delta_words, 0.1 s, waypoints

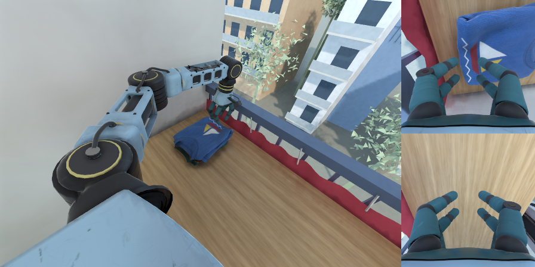R 397 434 -84, 0 100 0, -71 0 -71, 35, tips 18 -26 131, 19 26 131, -19 26 131, -19 -26 131. L 84 471 555, -9 99 -6, -81 -11 -57, 32, tips 19 24 131, 19 -25 131, -19 -24 131, -19 24 131. Base. Head 50 46. Camera 581, 0 72 69, 100 0 0

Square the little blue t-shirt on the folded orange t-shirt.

R right 0 tipaway 0 open 1t500499500i500500500m500502500r500500500 L left 10 up 20 near 4 tipaway 1 ccw 1 tipright 1 close 1t500499500i500500500m500500500r500500500 B500500500 E497501
